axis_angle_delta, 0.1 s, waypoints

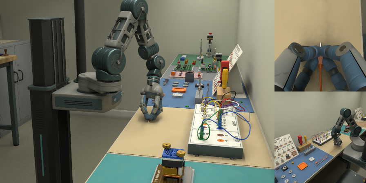R 347 -46 22, 0 -53 -85, -70 60 -37, 8, tips 0 -8 157, 10 0 157, 0 18 155, -18 0 155. Base. Camera 617 -1551 525, -21 95 -24, 98 22 1

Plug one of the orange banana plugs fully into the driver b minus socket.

position: 0.0 -0.1 0.0; rotation: -0.79 0.60 0.13 0.4; gripper: 0.0; thumb: 0.0 2.0 -1.2; index: -2.8 0.0 -2.0; middle: 0.0 -2.4 -1.4; ring: 2.4 0.0 -1.5
base: 0.0 0.0 0.0
